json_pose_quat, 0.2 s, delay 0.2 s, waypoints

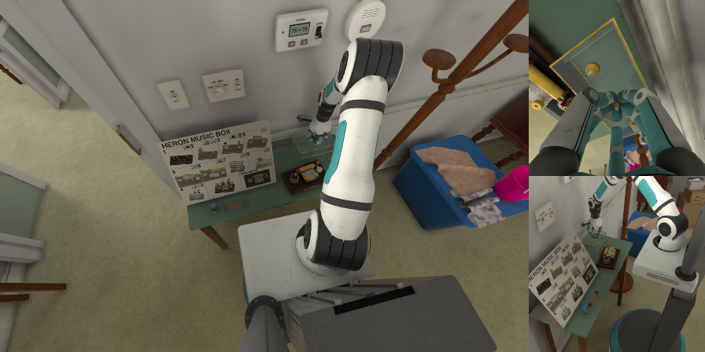R 582 -214 104, 0 0 -100, 17 -99 0, 11, tips 0 -14 146, 13 -4 146, 8 12 146, -8 11 147, -13 -4 146. Camera 8 171 915, 46 -10 -88, -21 -98 0
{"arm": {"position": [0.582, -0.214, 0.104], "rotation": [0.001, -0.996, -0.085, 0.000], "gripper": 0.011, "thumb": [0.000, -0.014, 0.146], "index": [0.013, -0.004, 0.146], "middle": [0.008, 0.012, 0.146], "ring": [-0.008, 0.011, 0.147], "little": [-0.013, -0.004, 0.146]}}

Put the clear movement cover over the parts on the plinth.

{"arm": {"position": [0.537, -0.213, 0.159], "rotation": [0.000, -0.950, -0.312, -0.001], "gripper": 0.000, "thumb": [0.000, 0.000, 0.138], "index": [-0.004, 0.002, 0.134], "middle": [-0.003, -0.003, 0.134], "ring": [0.004, -0.005, 0.134], "little": [0.005, 0.001, 0.134]}}
